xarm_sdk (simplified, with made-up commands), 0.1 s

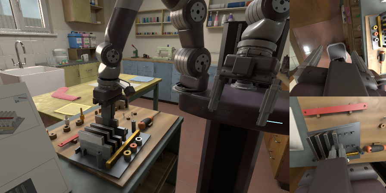R 291 -410 104, 0 -10 -100, -100 -5 0, 11. L 288 -39 214, 27 -11 -96, -40 -92 0, 94. Base. Camera 678 -71 365, -84 -43 -33, -46 89 1
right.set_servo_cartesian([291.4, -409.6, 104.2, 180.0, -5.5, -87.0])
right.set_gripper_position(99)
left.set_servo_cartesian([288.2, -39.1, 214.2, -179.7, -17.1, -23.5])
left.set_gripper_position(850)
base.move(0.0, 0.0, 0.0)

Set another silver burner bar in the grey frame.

right.set_servo_cartesian([291.9, -409.6, 92.2, 180.1, -5.5, -87.0])
right.set_gripper_position(0)
left.set_servo_cartesian([288.1, -39.0, 214.3, -179.7, -17.1, -23.5])
base.move(-0.1, 0.0, 0.0)
